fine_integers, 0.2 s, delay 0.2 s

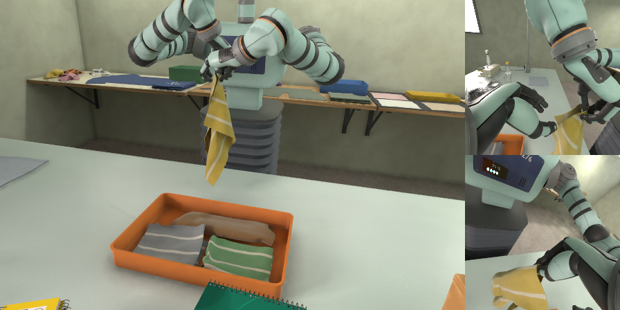R 408 14 361, -6 -15 -99, -64 76 -7, 0, tips 11 39 103, 18 41 105, 3 41 107. L 493 34 371, -71 -27 -66, -35 94 -1, 28, tips 12 -19 104, 18 -59 105, 4 -59 105. Base. Camera 1253 263 470, -90 -22 -37, -25 97 3
40846,1444,36056,10258,-28476,1806,0,1149,3937,10325,1827,4136,10526,275,4122,10708,49270,3424,37124,4022,-22577,1914,2765,1222,-1900,10420,1754,-5926,10507,369,-5923,10541,0,0,0

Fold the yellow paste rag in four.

40850,1442,36062,10275,-28469,1812,32,1787,7051,8268,1468,1638,9058,467,2599,9776,48644,2469,36801,3640,-22761,1627,2784,1238,-1894,10466,1744,-5911,10547,371,-5944,10548,1,0,0
